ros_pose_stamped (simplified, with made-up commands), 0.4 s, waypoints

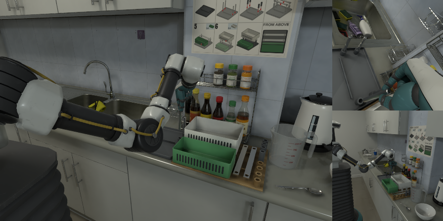R 591 -372 1038, 2 1 -100, 87 49 2, 1, tips 16 35 124, 17 56 126, 7 45 63, -10 43 56, -22 41 51. Base. Camera -233 -574 1376, 88 29 -38, 31 -95 -1
pose: {position: {x: 0.5914, y: -0.3722, z: 1.0383}, orientation: {x: 0.505, y: 0.863, z: 0.008, w: 0.006}}
gripper: {position: 0.0006}
thumb: {thumb_x: 0.0156, thumb_y: 0.0349, thumb_z: 0.1243}
index: {index_x: 0.0168, index_y: 0.0559, index_z: 0.1260}
middle: {middle_x: 0.0066, middle_y: 0.0450, middle_z: 0.0626}
ring: {ring_x: -0.0100, ring_y: 0.0429, ring_z: 0.0556}
little: {little_x: -0.0218, little_y: 0.0415, little_z: 0.0507}
base: {forward: 0.0000, left: 0.0000, turn_left: 0.000}

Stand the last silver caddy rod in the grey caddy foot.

pose: {position: {x: 0.5962, y: -0.3687, z: 0.9965}, orientation: {x: 0.498, y: 0.867, z: 0.014, w: 0.009}}
gripper: {position: 0.0000}
thumb: {thumb_x: 0.0170, thumb_y: 0.0453, thumb_z: 0.1213}
index: {index_x: 0.0176, index_y: 0.0463, index_z: 0.1223}
middle: {middle_x: 0.0066, middle_y: 0.0450, middle_z: 0.0625}
ring: {ring_x: -0.0102, ring_y: 0.0431, ring_z: 0.0554}
little: {little_x: -0.0214, little_y: 0.0415, little_z: 0.0506}
